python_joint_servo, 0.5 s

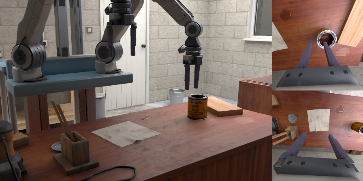R joints -37 15 90 0 75 37, 606 65 311, 0 0 -100, 0 100 0, 80. L joints 34 25 110 0 45 -34, 614 409 148, 0 0 -100, 0 100 0, 42. Torso joints 818. Camera 1494 -463 403, -81 54 -22, 55 83 0
right.servo_j([-0.654, 0.263, 1.575, 0.000, 1.304, 0.654])
right.gripper.move(0.080)
left.servo_j([0.592, 0.433, 1.920, -0.001, 0.789, -0.591])
left.gripper.move(0.042)
torso.move(0.818)

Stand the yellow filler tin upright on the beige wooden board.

left.servo_j([0.593, 0.501, 1.941, 0.000, 0.700, -0.593])
